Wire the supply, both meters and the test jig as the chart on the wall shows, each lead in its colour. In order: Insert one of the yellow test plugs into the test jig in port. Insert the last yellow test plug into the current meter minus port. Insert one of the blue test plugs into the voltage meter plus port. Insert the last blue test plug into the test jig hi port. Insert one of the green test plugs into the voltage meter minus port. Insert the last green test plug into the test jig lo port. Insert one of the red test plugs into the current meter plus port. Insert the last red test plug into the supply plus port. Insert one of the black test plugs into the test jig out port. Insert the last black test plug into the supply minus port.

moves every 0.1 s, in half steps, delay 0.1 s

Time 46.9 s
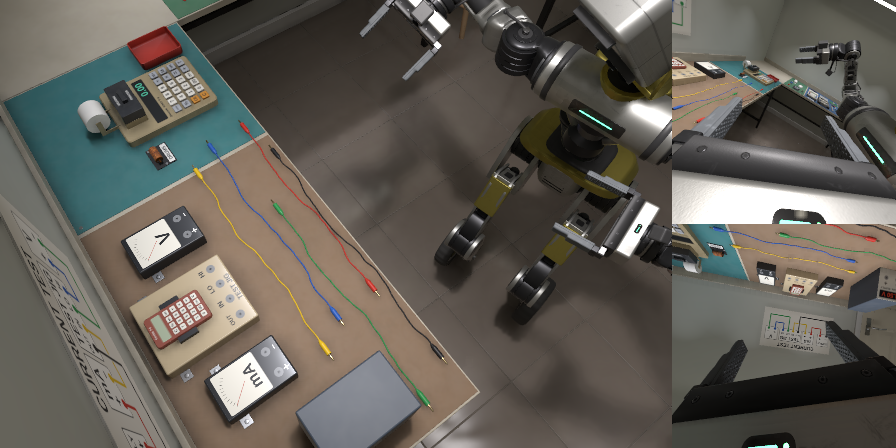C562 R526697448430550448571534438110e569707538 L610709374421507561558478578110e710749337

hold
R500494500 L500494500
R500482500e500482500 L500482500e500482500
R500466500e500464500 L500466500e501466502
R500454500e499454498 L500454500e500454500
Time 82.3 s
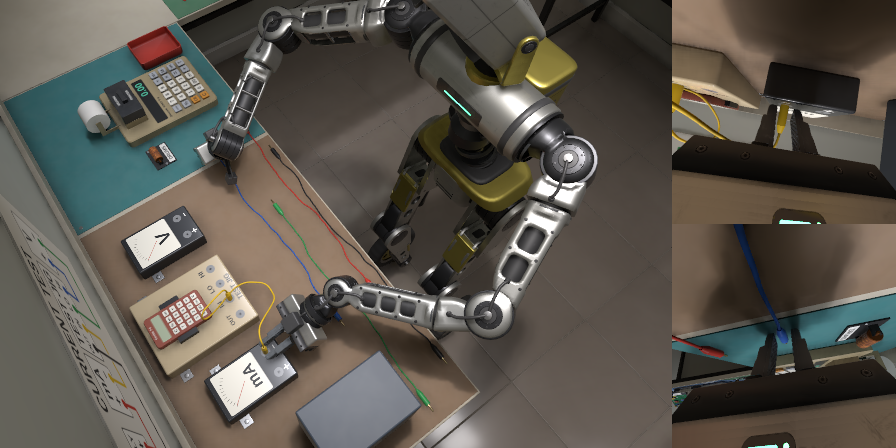C562 R420793463462577552419500441019e471719491 L465782323427554459549500413020e572731327

hold
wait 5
R502478499498502501500 L515488508
R500450496497502504500 L531474518497500499500
R500422487493506512500 L548456525493500495500
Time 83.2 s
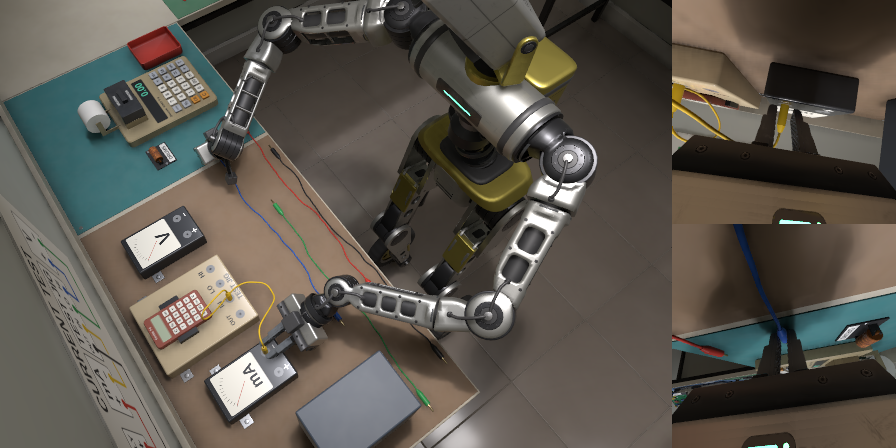C562 R420792463462577552419499441011e471718492 L467781324427554459549500413020e574731326

R504412480489510519500 L556444528486500489500e523470473
R506416475484512521500 L548444525480500483500
R506426471480514523500 L537450520476500478500
R506442468477514525500 L528466515474502475500
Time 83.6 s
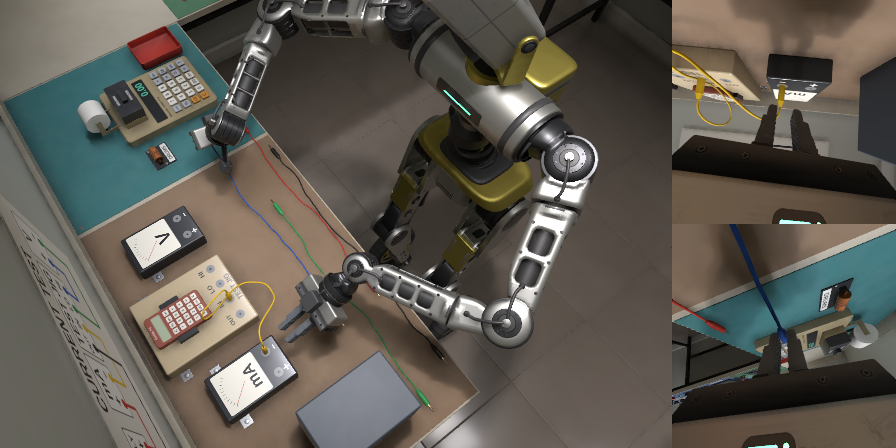C562 R421774458455576548417484447011e471712497 L477770329431555454548488413020e578726321

R507458465476514523500 L519478515473502473500
R507470465474514520500e499490503 L514486515475502472500
R507478465471514519500 L512490514477500471500
R507484465470514517500 L512494514478500469500
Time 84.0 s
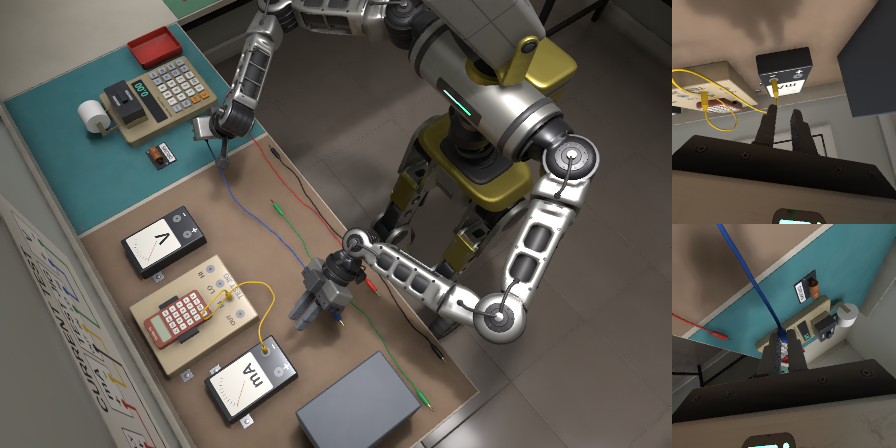C562 R422763451447576538416461462011e471710498 L482764333441558444541462417020e573721322

R507490465471514514500 L512496514480502468500e462478514
R509494464470514512500 L512494514481504469500
R511494463469514513500 L512496514482504469500
R509496464468514511500 L510498515486502467500
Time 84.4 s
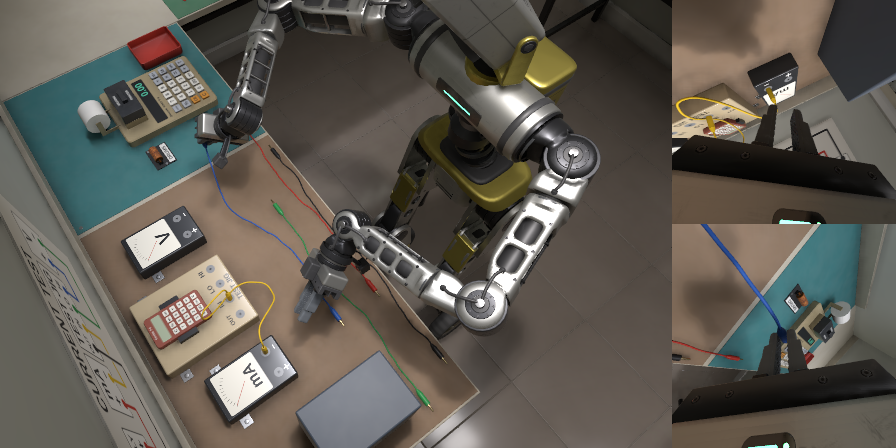C562 R424761443442577527419445482011e471710498 L485762336454560435528441425020e564717325

R509496464467514510500 L510498515488502466500
R511496463469514509500 L510498515488504466500
R511496463469514509500 L510498515489504465500
R508494462469514509500 L510500515491506464500
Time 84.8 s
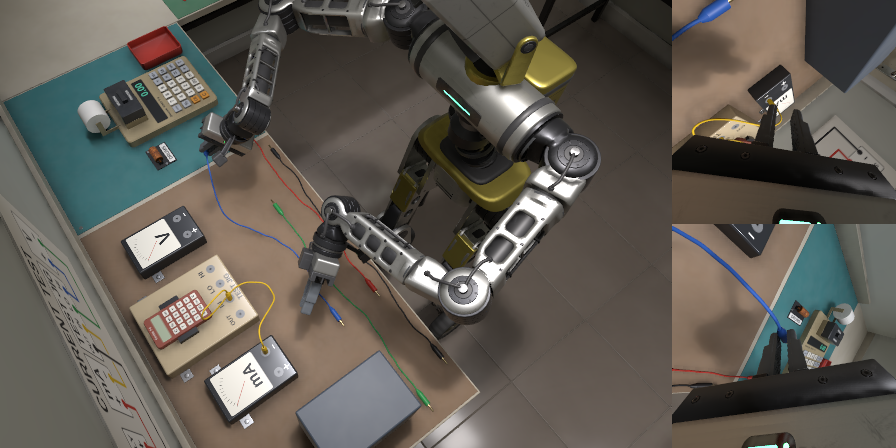C562 R426760435438577515423437506011e472712498 L487762339469563429509428431020e557715330

R511496463468514507500 L509500518494506465500
R511496463465514506500 L509500518494506465500
R509494464465514506500 L509500518496506464500e476484523
R507494465467512505500 L511502517498506465500e472474525
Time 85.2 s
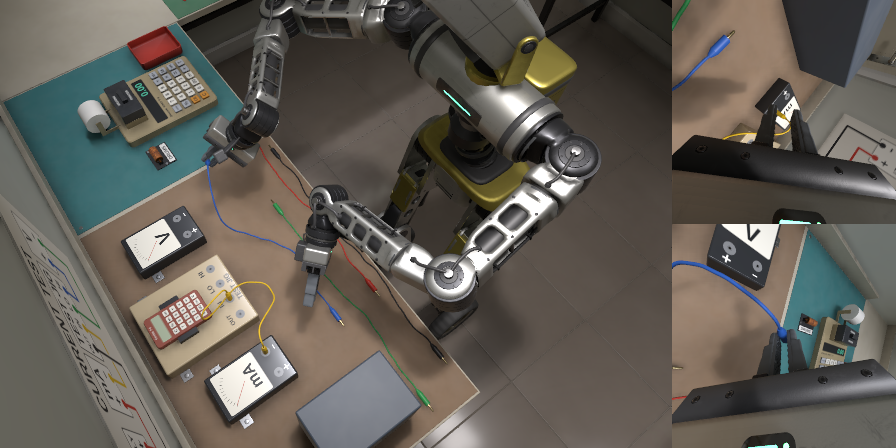C562 R429758427435576502428437530011e472715497 L489762343483566427486425436020e551713335

R509494464467512505500 L511504517500506464500e472462525
R509496464466512503500 L509504518502506463500e473458527
R509496464465510502500e502506499 L509506518505506464500e474462528
R507498465464510500500 L509508518507508465500e477464529
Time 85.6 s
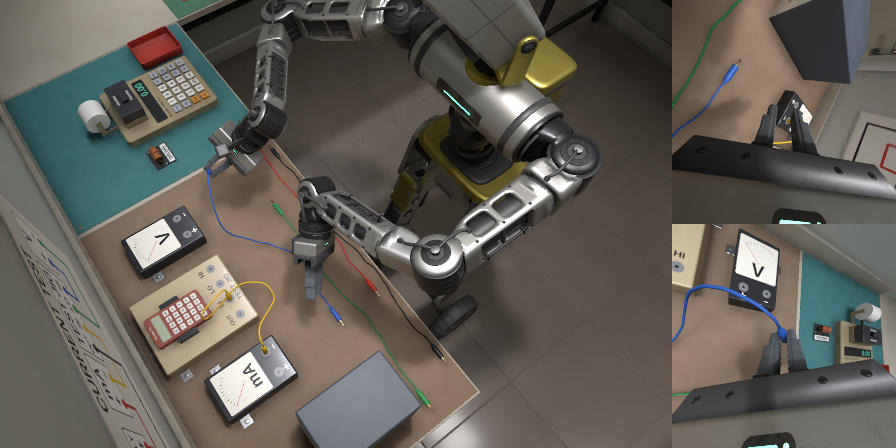C562 R431757419432572490434446553011e473717497 L492762347498568427462432437020e545705341

R503498465466510499500 L508508516507508465500e481468529
R498502461465510497500 L508510516510508466500e483480529
R491508460464510495500 L508514516513508467500e487494524
R483516457465508493500 L508518516513508467500
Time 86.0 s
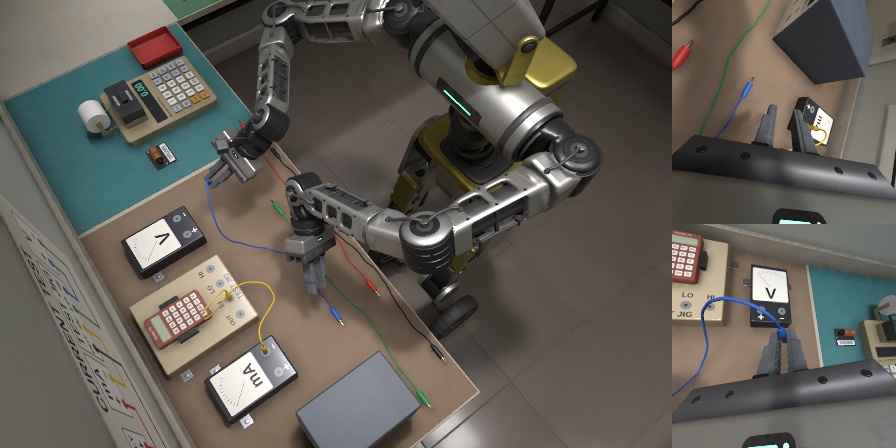C562 R431757411431568476439463570011e473720496 L493764351513571431442449436020e540699348

R473522455467508492500 L508520516515510468500
R456536452471508490500 L508526516518510469500
R444548450472506489500 L507530514517510471500
R446552458479504490500 L506534513518512473500
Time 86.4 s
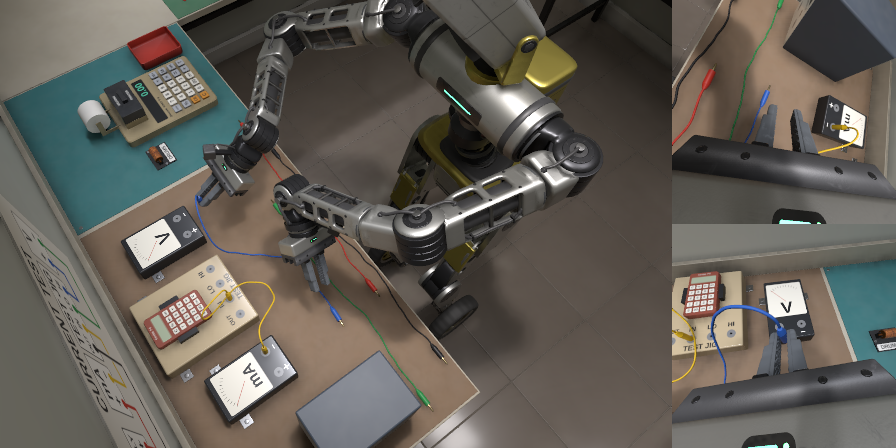C562 R425762401434566464443486581011e474725492 L495769354526574438428473436020e538702352

R455550468486502494500 L506538508519510475500
R473540482492500497500 L504538504517508480500
R488530493497500499500 L502534504513506485500
R496516497 L502520504507504492500
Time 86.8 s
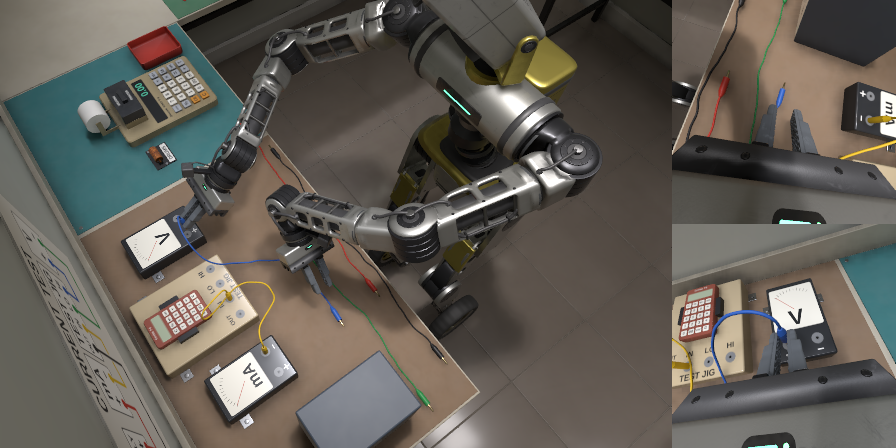C562 R416773393436564457444499583011e475730484 L496777356536576446420496440020e537708356

R500506500500500500500
hold
hold
R498500501
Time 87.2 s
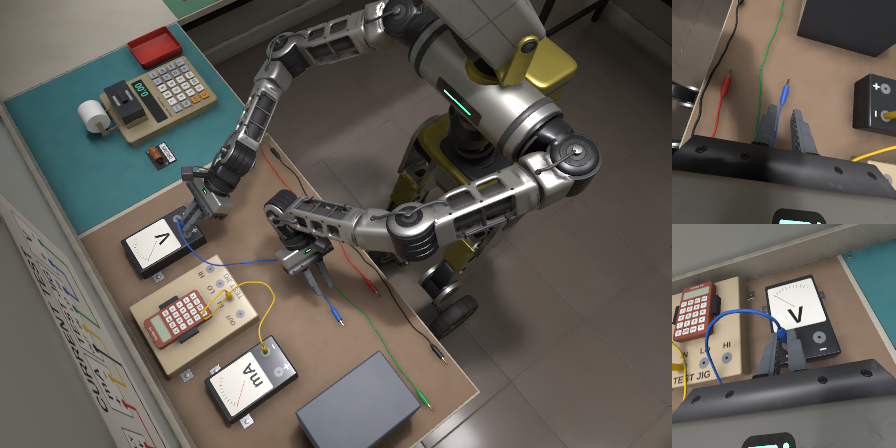C562 R415775393437564457444500583011e475731484 L497779357538577448419500441020e537710358

R498502501
R500506500498500501500
R500510500
R500510500
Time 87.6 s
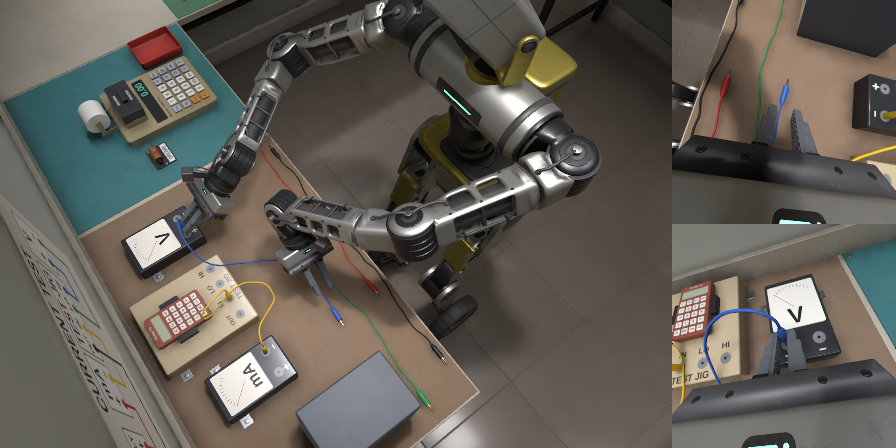C562 R415776393436564457444500583011e475731484 L497779356538577448419500441020e537710358

R500512500
R500512500
R500512500
R501516502
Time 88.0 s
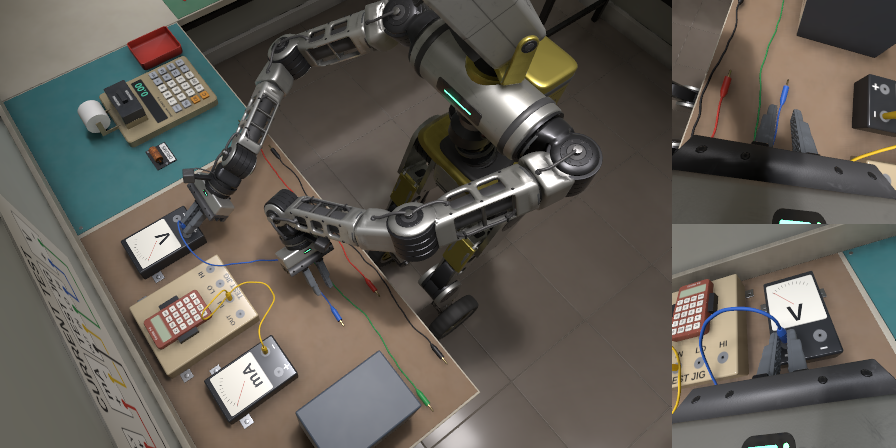C562 R415778393436564456444500583011e476732483 L497779356538577448419500441020e537710358

R501514502
R501518502
R501520502
R502518504
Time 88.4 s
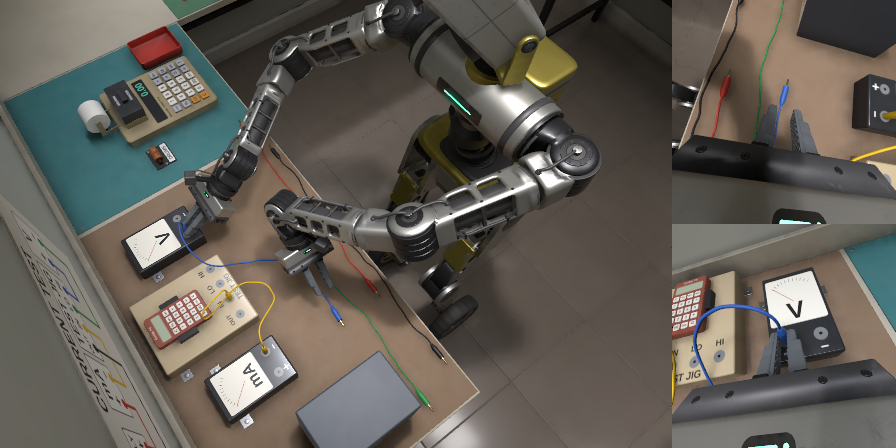C562 R415780393436563456444500583011e477733483 L497779356538577448419500441020e537710358

R502522504
R504526503
R504530504
R504534504
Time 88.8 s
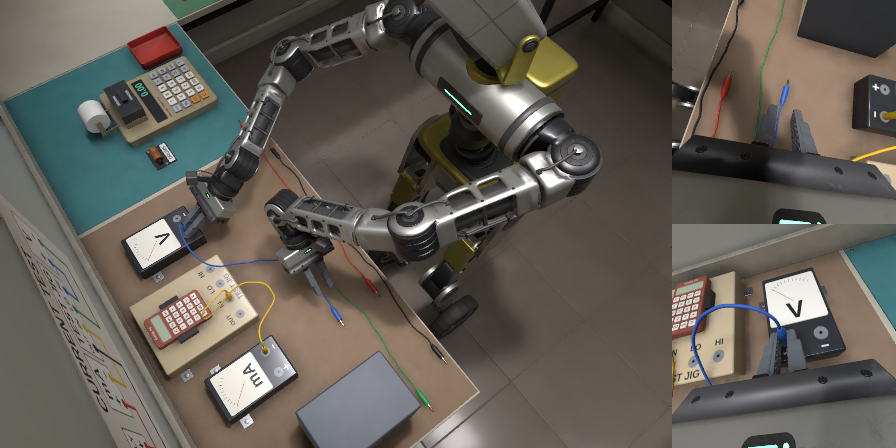C562 R415780393435562456444500583011e477734483 L497779357538577448419500441020e537710358

R504538504
R505540506e500504496
R507540505e500504496
R508544507e503506496
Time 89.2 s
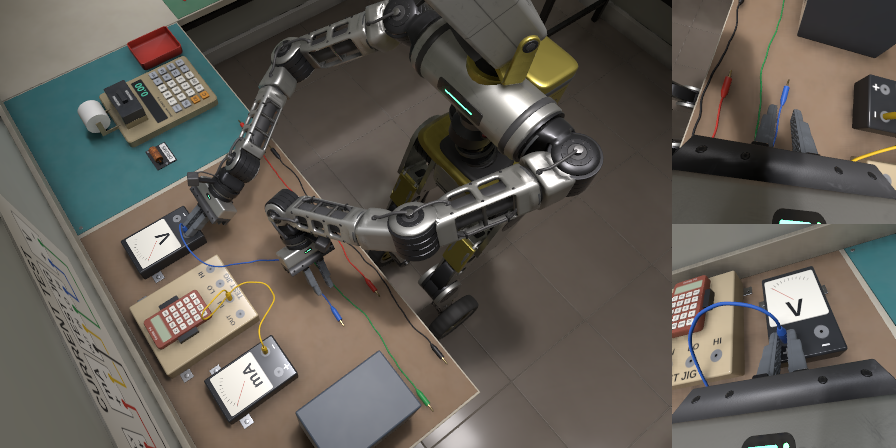C562 R415781393434561455444500583011e477735483 L497779357538577448419500441020e537710358

R497504499500500500500
hold
hold
L500500500
